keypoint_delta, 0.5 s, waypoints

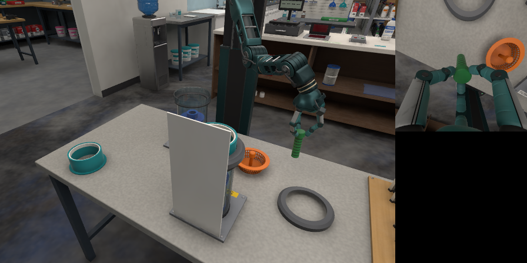R 385 451 717, 1 100 -5, -86 3 51, 32, tips 0 -22 152, 23 13 152, -22 13 152. Base. Camera 620, 1 54 84, 100 -1 0

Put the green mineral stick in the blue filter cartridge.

R363394566483482438530498442t500513494i484490492m515491493 B500500500
